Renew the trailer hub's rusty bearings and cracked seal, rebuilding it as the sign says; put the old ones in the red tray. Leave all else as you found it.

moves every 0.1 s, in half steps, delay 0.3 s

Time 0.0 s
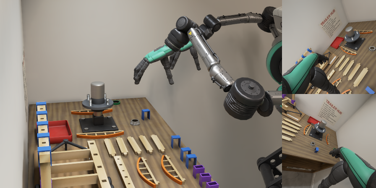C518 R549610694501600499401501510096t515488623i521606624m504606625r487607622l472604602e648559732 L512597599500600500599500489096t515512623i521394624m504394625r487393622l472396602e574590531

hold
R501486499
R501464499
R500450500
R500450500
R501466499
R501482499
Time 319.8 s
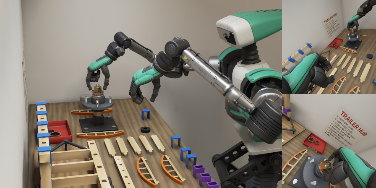C518 R455626663500600500401500483027t515517624i515577625m507543574r490540566l479539559e537614718 L505604571506597525597500475022t515472625i521435626m504435625r487434622l473432609e587599511

Rt500506500i500495500
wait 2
Rt500504500i500496500
Rt500504500i500496500
Rt500504500i500496500
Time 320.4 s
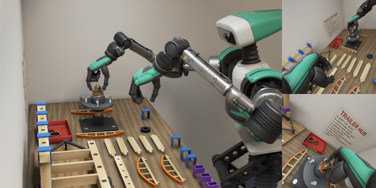C518 R455626663500600500401500483022t515521624i515573625m507543574r490540566l479539559e537614718 L505604571506597525597500475022t515472625i521435626m504435625r487434622l473432609e587599511

Rt500499500i500495500
Rt500499500
Rt500501500i499500500
Rt501516496i502487496m500500498r500500498l500500499
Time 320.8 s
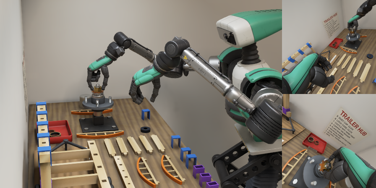C518 R455626663500600500401500483016t515525625i515569625m507543574r490540566l479539559e537614718 L505604571506597525597500475022t515472625i521435626m504435625r487434622l473432609e587599511

Rt503530490i505473490m500500497r500500497l500500497
R500500500500502500500t504539483i506464483m500500497
Rm500500497r500500497
Rt505537484m500500497r500500497l501500498
Rm500500497l501501498
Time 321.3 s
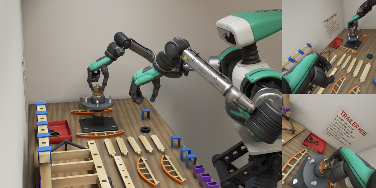C518 R455626663500600500401500483013t515526624i517566625m507543573r490540565l479540558e537614718 L505604571506597525597500475022t515472625i521435626m504435625r487434622l473432609e587599511

R500498500i504466483m500500497r500500497l500501498
Rt508537483m500500497l500500498
R500498500500504500500m500500497r500501497l500500498
R500500500500524500500
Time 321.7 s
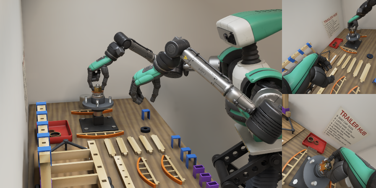C518 R455626663500600500401500484012t513527624i517565625m507543569r490540561l479540555e537614718 L505604571506597525597500475022t515472625i521435626m504435625r487434622l473432609e587599511

R500500500499548499500m500501497r500501498l500501498
R500500500499562499500
R500500500501566499500t510537484r499501498
R500500500501566499500
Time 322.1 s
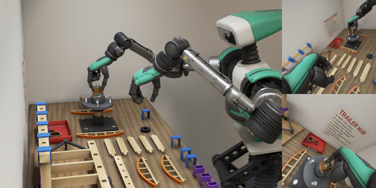C518 R455626663500600500401500489012t513527624i517565625m507543565r490541558l479540553e537614717 L505604571506597525597500475022t515472625i521435626m504435625r487434622l473432609e587599511

R500500500500564500500e488478455
R500500500500564500500t514537483m500501499r500502499l500501499
R501500501501562499500e490470449
R501498501501550499500t518538483i504467484
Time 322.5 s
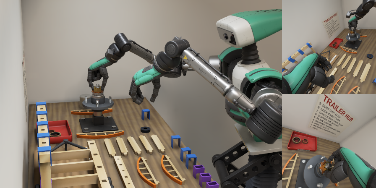C518 R455626663500600500405500532012t510527624i517565625m507544563r490542556l478541552e535612710 L505604571506597525597500475022t515472625i521435626m504435625r487434622l473432609e587599511

R501498501500536500500e495472473
R501500501500490500500e500504508
R501498501500480500500t521538483
hold
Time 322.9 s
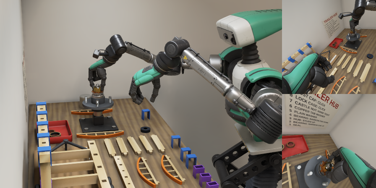C518 R455626662500600500425500566012t506528623i518564625m507545562r490543556l478542551e533607701 L505604571506597525597500475022t515472625i521435626m504435625r487434622l473432609e587599511

R501500501t520539482i505468484
hold
Rt515527491i502478492
Rt503506499i500494499
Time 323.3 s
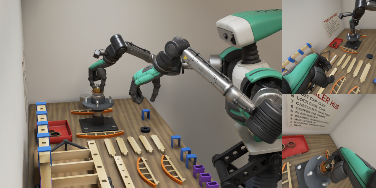C518 R455626663500600500422500562012t508527623i517564625m507545562r490543556l478542551e533607703 L505603571506597525597500475022t515472625i521435626m504435625r487434622l473432609e587599511

Rt500499500i500501500
Rt500499500
Rt501498500i501501500
Rt501498500i500501500
Rt503492500i500507500m500499503r500499502l500499501
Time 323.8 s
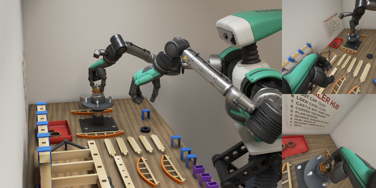C518 R455626663500600500422500563015t508526624i516566625m507545562r490543556l478542551e533607703 L505604571506597525597500475022t515472625i521435626m504435625r487434622l473432609e587599511

Rt505490500i499513500m500499506r500496504l501497503
Rt505493500i499512500r500499505l500499504
Ri499505500m500500506r500499503l500499503
Rt502500500i499499500m500500506r500500506l501499506
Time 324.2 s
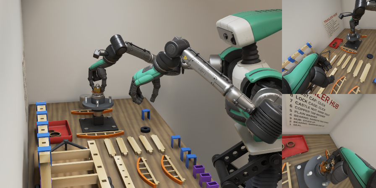C518 R455626663500600500422500563022t509520624i517571625m507544564r490543557l478541551e533607703 L505604571506597525597500475022t515472625i521435626m504435625r487434622l473432609e587599511

R500498500
Rt501501501m500500503r500500504
Rr500500502
R500494500
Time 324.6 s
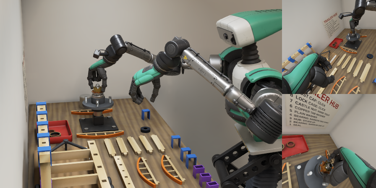C518 R455626663500600500422500563031t514516624i515578625m507544572r490540563l479539557e533607703 L505604571506597525597500475022t515472625i521435626m504435625r487434622l473432609e587599511

R500478500t501500500
R503462500
R503456500e500468494
R501464499e501464499
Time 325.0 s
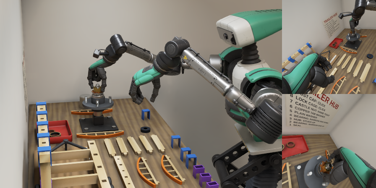C518 R455626663500600500422500563029t514516625i515578625m507544574r490540566l479539559e533607702 L505604571506597525597500475022t515472625i521435626m504435625r487434622l473432609e587599511

R500478500
hold
hold
hold
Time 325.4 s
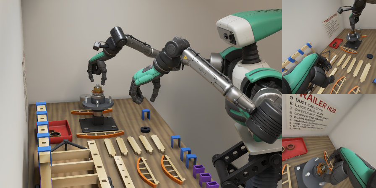C518 R455618662500600500422500563030t515516624i515577625m507544574r490540566l479539559e533602701 L505603571506597525597500475022t515472625i521435626m504435625r487434622l473432609e587599511

hold
Rt500496501i501506501m499500507
Rt500487501i503516501m498504526
Rt500478500i505523500m498529545
Rt500477498i505519499m501552542
Rt500484497i503510498m504552526
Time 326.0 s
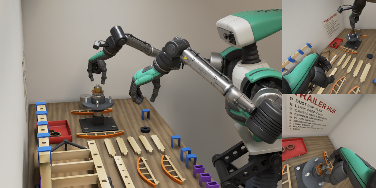C518 R455618663500600500422500563031t515515625i515579626m506544575r490540566l479539559e533601701 L505604571506597525597500475022t515472625i521435626m504435625r487434622l473432609e587599511

Rm500537506
Ri502503499m500518500
hold
hold
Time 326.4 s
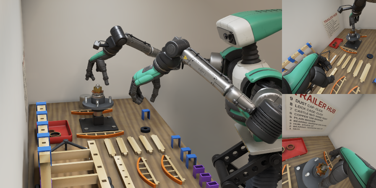C518 R455618663500600500422500563090t515491624i522603625m506589626r490540566l479539559e533601701 L505604571506597525597500475022t515472625i521435626m504435625r487434622l473432609e587599511

hold
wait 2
R528498494500488500500t500510502i500496501m500496500
R558498486500476500500t500515502i500490501m500491500
R584502481500468500500t500516501i500489500m500489500e513520568
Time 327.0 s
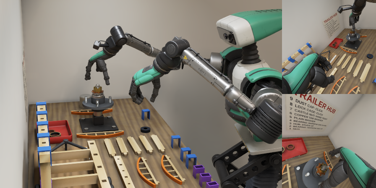C518 R455618663500600500422500563096t515488623i523604625m506606626r490540566l479539559e533601701 L505604571506597525597500475022t515472625i521435626m504435625r487434622l473432609e587599511

R598510478500468500500t500512500m500489500e520502577
R600532476501468499500t500510500i501493499m500489500e525490579
R594554479501468499500i501490500m500488500e526500571
R583574482500468497500t500508500i500498500m500499500e526522560
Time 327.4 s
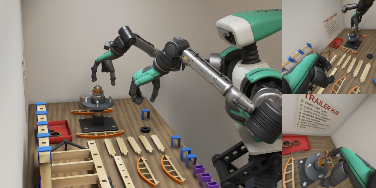C518 R462618661500600500416500555084t515499625i523596627m506600626r490540566l479539559e534604709 L505604571506597525597500475022t515472625i521435626m504435625r487434622l473432609e587599511

R577582482500468497500t501518498i499494500m500495499r500500498l500501499
R573586481500468497500t500499500i500497500m500496500r500500501l500500501
R572586483500468497500t501510499i500491500m500490499r500500499l500500499
R570584484501468499500t500491501i500499500m500498500r500500501l500500501
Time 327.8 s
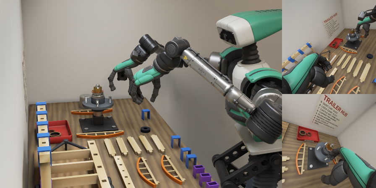C518 R481625656499600500406499535060t515511625i524585626m506586626r490540566l479539559e539605724 L505604571506597525597500475022t515472625i521435626m504435625r487434622l473432609e587599511

R568580484501468499500i500501500
R558568486500468500500t499491500e525524532
R542550490499470499500
R524526495499480499500
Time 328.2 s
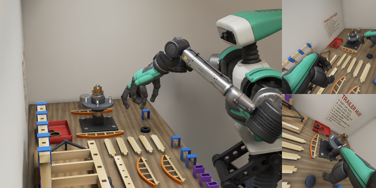C518 R497644653500600500401500511044t516520624i524579626m506580625r490540565l479539559e544614731 L505604571506597525597500475022t515472625i521435626m504435625r487434622l473432609e587599511

hold
R500500500
hold
hold
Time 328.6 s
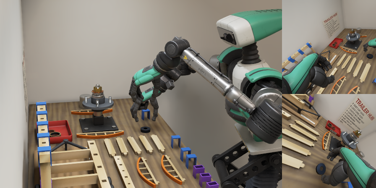C518 R506655651500600500400500492056t515511624i524582626m506582625r490540566l479539560e549618737 L505604571506597525597500475022t515472625i521435626m504435625r487434622l473432609e587599511

hold
R500520497
R500540497
R501552496
R500544497
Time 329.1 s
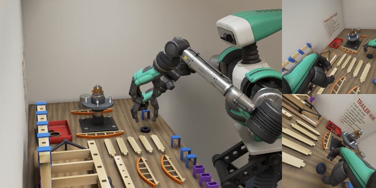C518 R506655651500600500400500491056t515511624i524582626m506582625r490540566l479539560e549618737 L505604571506597525597500475022t515472625i521435626m504435625r487434622l473432609e587599511

R501528499
R500510500
hold
hold
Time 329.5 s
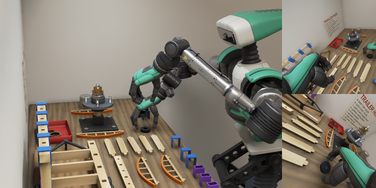C518 R506663650500600500400500491056t515511624i524582626m506582625r490540566l479539560e549622737 L505604571506597525597500475022t515472625i521435626m504435625r487434622l473432609e587599511

Rt500506500i500495500m500495500
hold
Rt500506500i500495500m500495500
Rt500504500i500495500m500495500
Rt500504500i500495500m500495500
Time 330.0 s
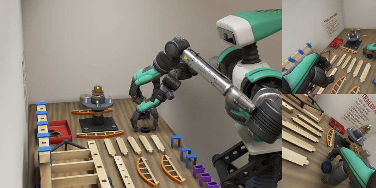C518 R506665650500600500400500491054t515512624i524581626m506581625r490540566l479539560e550622737 L505604571506597525597500475022t515472625i521435626m504435625r487434622l473432609e587599511

Ri500494500m500495500
Rt500504500i500494500m500495500
Rt500499500i500494500m500495500
Rt500504499i500498499m500499499
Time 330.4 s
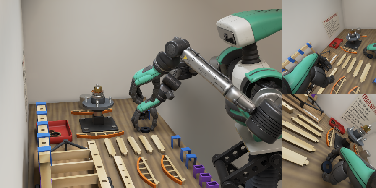C518 R506665650500600500400500491040t515519624i524574626m506574625r490540566l479539560e550622737 L505604571506597525597500475022t515472625i521435626m504435625r487434622l473432609e587599511

Rt501512498i499496499m500497499r500500498l500500498
Rt502520496i499494498m500495498r500500497l501500497
Rt502520496i499491498m500493498
R500488500i499489497m500491497r500500497l501501497
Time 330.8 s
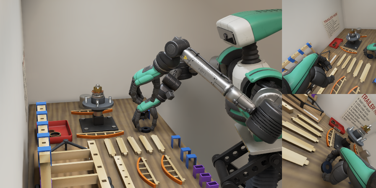C518 R506665650500600500400500491037t515518625i524570626m506570625r490540566l479539560e550622737 L505604571506597525597500475022t515472625i521435626m504435625r487434622l473432609e587599511

R497468500t501518496r500500497
R490448502l500500498
R478438506500498500500r500500497l500500498
R461430509e490464496
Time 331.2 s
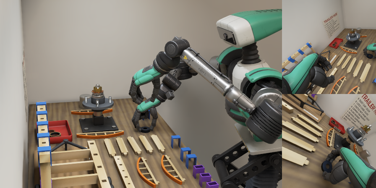C518 R506664650500600500400500491034t515521624i524571625m506571625r490540563l479539557e550622737 L505604571506597525597500475022t515472625i521435626m504435625r487434622l473432609e587599511

R445418514i498490498r500501497l500501498e487458493
R434406517e486456489
R431404517e486460486
R431404517r500501498l500501498e484458479
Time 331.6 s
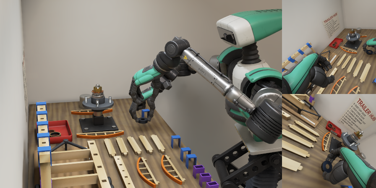C518 R502653651500600500400500491034t515521624i524570625m507571625r490540559l479540554e548617736 L505604571506597525597500475022t515472625i521435626m504435625r487434622l473432609e587599511

R431406517
R427410519
R420418520r499501499
R409438524
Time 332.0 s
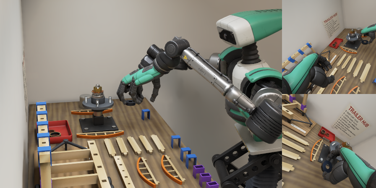C518 R488635654501600500400501490034t515521624i524570625m507571625r490541557l478541552e545609733 L505603571506597525597500475022t515472625i521435626m504435625r487434622l473432609e587599511

R397462527
R403484526
R420496520
R448502514
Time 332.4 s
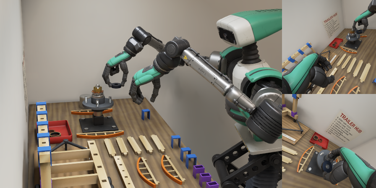C518 R472619658501600500400501491034t515521624i524570625m507571625r490542556l478542551e541602727 L505604571506597525597500475022t515472625i521435626m504435625r487434622l473432609e587599511

R475502506e497494492
hold
hold
hold
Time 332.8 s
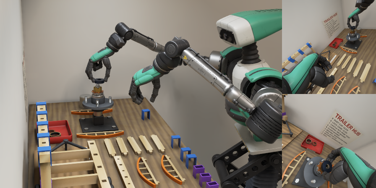C518 R456617662501600500400501491034t515521624i524570625m507571625r490542556l478542551e538600719 L505604571506597525597500475022t515472625i521435626m504435625r487434622l473432609e587599511

hold
R500512500
R501524501
R501532501
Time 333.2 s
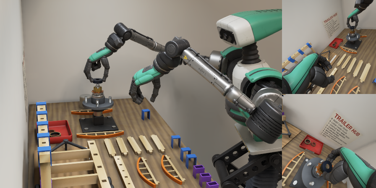C518 R455617663500600501400500491034t515521624i524570625m507571625r490542556l478542551e538599719 L505604571506597525597500475022t515472625i521435626m504435625r487434622l473432609e587599511

R501528501
R501518501
R500506500
hold
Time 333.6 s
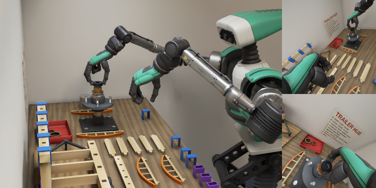C518 R455621663500600501400500491034t515521624i524570625m507571625r490542556l478542551e538601720 L505604571506597525597500475022t515472625i521435626m504435625r487434622l473432609e587599511

hold
hold
R501504501
R500508500
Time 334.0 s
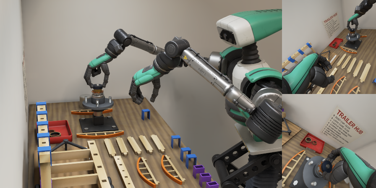C518 R455623663500600501400500491034t515521624i524570625m507570625r490542556l478542551e538602721 L505604571506597525597500475022t515472625i521435626m504435625r487434622l473432609e587599511

R500508500
hold
hold
R500500500
hold
